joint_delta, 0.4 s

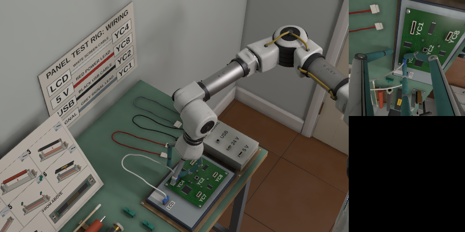R joints 87 38 -96 99 -99 72 90, 529 -53 51, 15 13 -98, -88 46 -7, 42, tips 0 -51 199, 8 -8 194, -20 3 201. Torso joints 383. Base. Camera 142 731 1437, 29 -56 -78, -89 -46 0

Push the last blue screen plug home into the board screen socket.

R514506468587378478608485t500499500i483508498m526495492 B500500500
